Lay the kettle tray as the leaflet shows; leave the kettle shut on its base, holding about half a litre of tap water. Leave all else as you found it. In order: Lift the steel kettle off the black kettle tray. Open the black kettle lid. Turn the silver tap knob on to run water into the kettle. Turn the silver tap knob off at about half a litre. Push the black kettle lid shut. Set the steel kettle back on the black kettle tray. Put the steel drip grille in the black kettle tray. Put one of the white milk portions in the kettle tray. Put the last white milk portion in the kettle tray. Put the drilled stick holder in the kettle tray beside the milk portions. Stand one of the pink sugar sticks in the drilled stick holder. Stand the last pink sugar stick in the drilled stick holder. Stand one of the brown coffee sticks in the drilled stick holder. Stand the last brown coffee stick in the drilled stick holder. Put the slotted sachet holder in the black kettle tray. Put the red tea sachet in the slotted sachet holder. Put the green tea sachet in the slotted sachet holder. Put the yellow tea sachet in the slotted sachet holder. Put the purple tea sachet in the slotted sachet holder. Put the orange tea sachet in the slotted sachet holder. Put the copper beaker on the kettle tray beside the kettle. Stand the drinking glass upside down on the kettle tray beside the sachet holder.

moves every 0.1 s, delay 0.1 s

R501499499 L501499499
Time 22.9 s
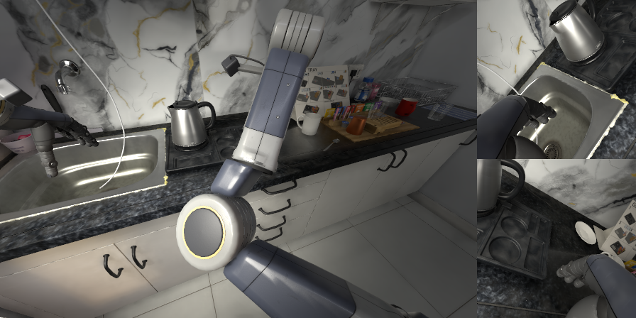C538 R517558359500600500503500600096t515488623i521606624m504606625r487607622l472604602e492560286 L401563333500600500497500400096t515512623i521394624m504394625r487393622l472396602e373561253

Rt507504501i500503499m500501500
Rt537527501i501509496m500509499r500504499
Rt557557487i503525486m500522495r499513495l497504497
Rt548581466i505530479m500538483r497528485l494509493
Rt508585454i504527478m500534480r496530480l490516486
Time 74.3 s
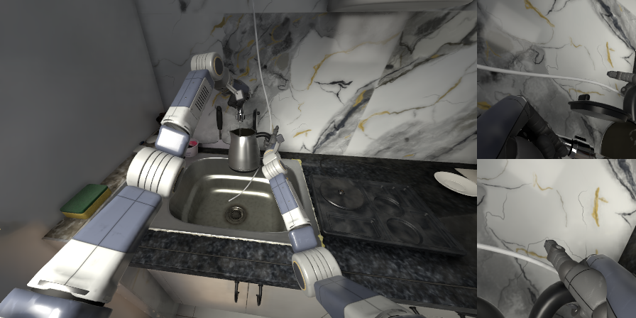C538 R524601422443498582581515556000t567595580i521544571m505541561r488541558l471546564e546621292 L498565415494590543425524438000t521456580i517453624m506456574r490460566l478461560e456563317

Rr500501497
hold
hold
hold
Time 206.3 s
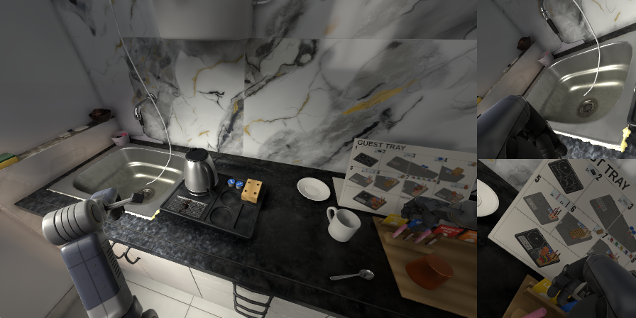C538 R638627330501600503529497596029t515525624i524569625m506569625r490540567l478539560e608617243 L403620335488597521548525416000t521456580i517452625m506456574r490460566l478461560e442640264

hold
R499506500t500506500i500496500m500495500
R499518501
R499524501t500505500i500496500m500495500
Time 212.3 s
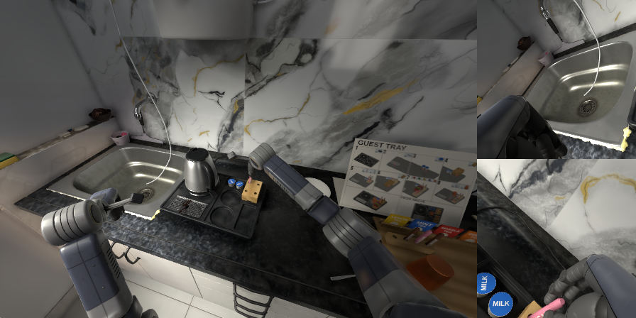C538 R513633394494600508509493599001t516539624i524558625m506552625r490543557l478542551e566601306 L403620335488597521548525416000t521456580i517452625m506456574r490460566l478461560e442640263

R501504499
R501502498
Rt502507498m501500500
Rt502508498i498491497m500499500r500500499
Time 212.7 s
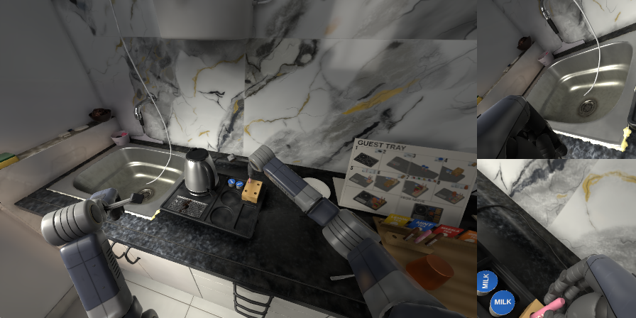C538 R513635394494599508509492599001t516539624i524558625m506552625r490543557l478542551e566602306 L403620335488597522548525416000t521456580i517452625m506456574r490460566l478461560e442640264

Rt502509497
Rt501504499i499495499
R501501499t501500500i500501500m500501500r500500501
Rt500498500i500502500m500502500
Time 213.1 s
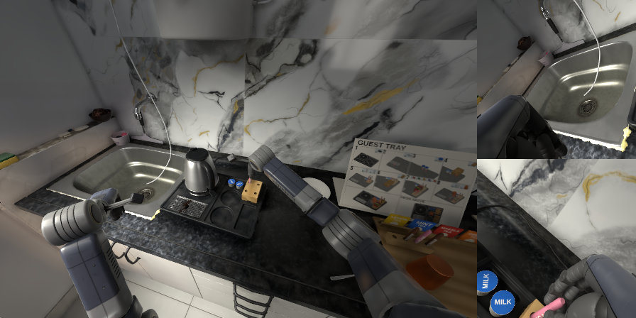C538 R513635394494599508509492599001t515539624i524558626m506552625r490543556l478542551e566602306 L403620335488597522548525416000t521456580i517452625m506456574r490460566l478461560e442640263

Rt500497500i500503500m500504500
R500494499t500496500i500503500m500505500
R500483499t500492500i500507499m500511500r500499502l500499501
R504476497t500489500i500508499m500513500r500500503l501497503e505489504
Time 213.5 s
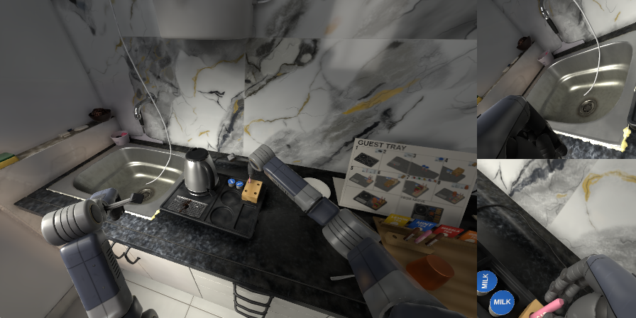C538 R513633394494599508509493599009t515535624i524562626m506557625r490543557l478542551e566602306 L403620335488597521548525416000t521456580i517452625m506456574r490460566l478461560e442640263

R511477493500501500500i500506500m500510501r500500504l501498505
R524483488500502500500r500499503l500499503
R538492481499503500500r500500502l500500502
R547499476499504500500r500500502l500500502
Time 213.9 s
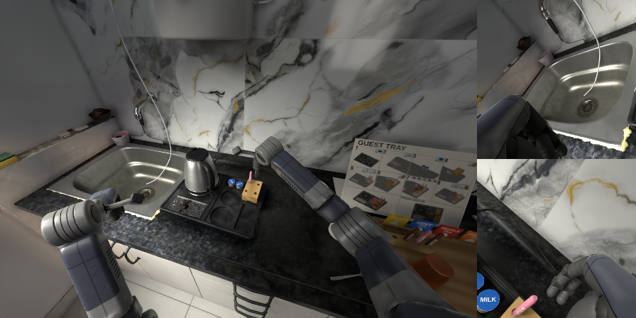C538 R520625390494599508511492599028t515526624i524569625m506569625r490541561l478539555e571600306 L403620335488597522548525416000t521456580i517452625m506456574r490460566l478461560e443640263

R550500475499505500500r500500502e533513477
R550500475499505499500r500500502l501500502e532511476
R550500475499505499500r500500502e528512474
R550500475499505499500l500500502e525512472
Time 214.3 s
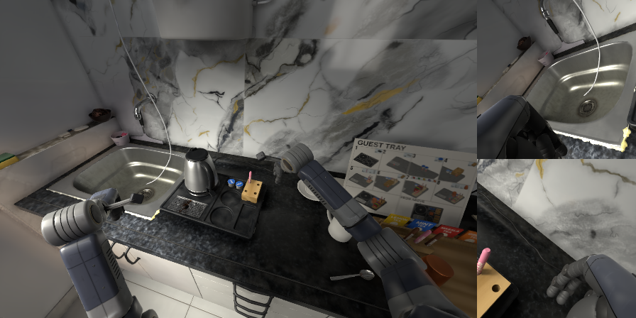C538 R542625380495600508518493598029t515525624i524569625m506569625r490542564l479539558e585606296 L403620335488597522548525416000t521456580i517452625m506456574r490460566l478461560e442640263

R550500475499505499500r500499501e523510472
R549500475499505499500l500500501e521510471
R549500475499505500500r500499501e519509471
R549500475499504500500
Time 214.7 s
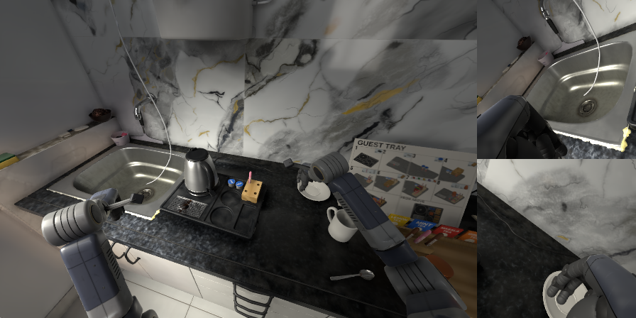C538 R563626369497600507526494596029t515525624i524569625m506569625r490541565l478539559e596612283 L403620335488597522548525416000t521456580i517452625m506456574r490460566l478461560e442640263

R549500475498504499500
R549499475499505499500
R549499475499505499500e511504471
R549500475499505499500e511502472
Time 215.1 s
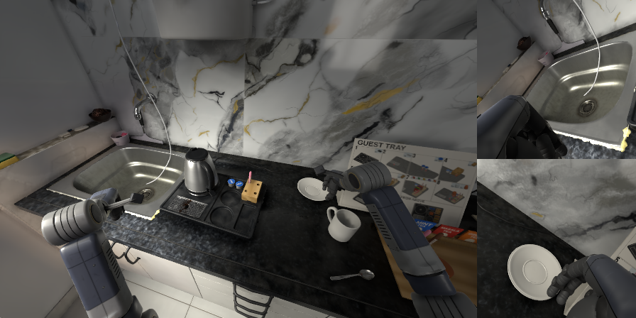C538 R585626359498600506533495594029t515525624i524569625m506569625r490541566l479539559e602616269 L403620335488597522548525416000t521456580i517452625m506456574r490460566l478461560e442640264

R549500475499505500500e509502473
R549500475499505500500e507502475
R549499476499505499500e506501477
R549500476499505499500e505500479
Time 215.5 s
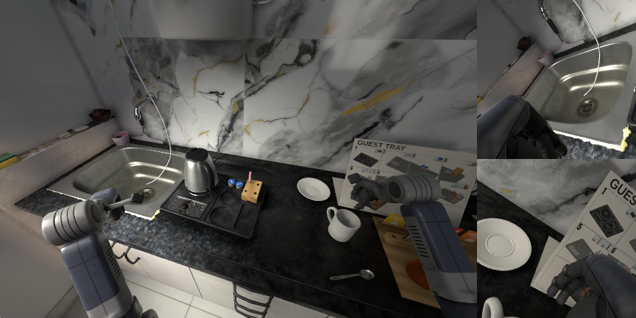C538 R607626348499600505540496592029t515525624i524569625m506569625r490541566l479539559e606617257 L403620335488597522548525416000t521456580i517452625m506456574r490460566l478461560e442640264

R548500475499505499500e505498480
R549499475499505499500
R549499475499505499500
R549499475500505499500
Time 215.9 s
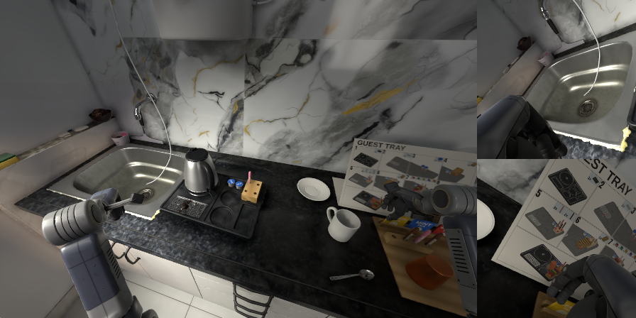C538 R629626338500600503546497589029t515525624i524569625m506569625r490541566l479539559e608617248 L403620335488597522548525416000t521456580i517452625m506456574r490460566l478461560e442640264

R548500475500505499500e506493486
R543500477499504499500
R535499481499503499500
R522499488500502500500
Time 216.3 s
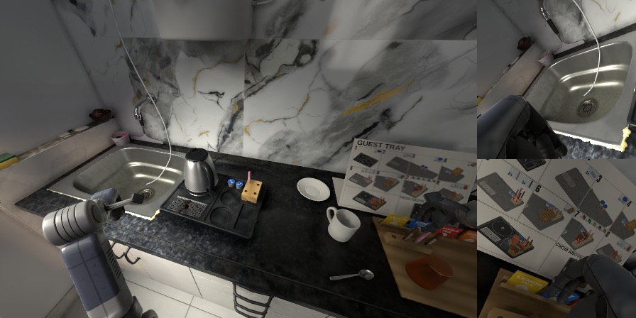C538 R649627328501600502552498585029t515525624i524569625m506569625r490541566l479539559e610614242 L402620335488597522548525416000t521456580i517452625m506456574r490460566l478461560e442640263

R509499495
hold
hold
hold
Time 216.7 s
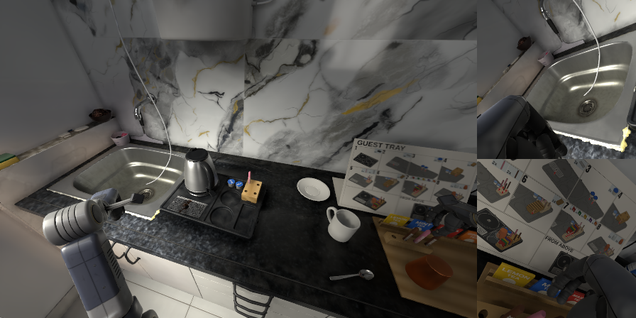C538 R653627326501600502553498585029t515525624i524569625m506569625r490541566l479539559e611613241 L402621335488597521548525416000t521456580i517452625m506456574r490460566l478461560e442640263

hold
R498499499
hold
R498499499
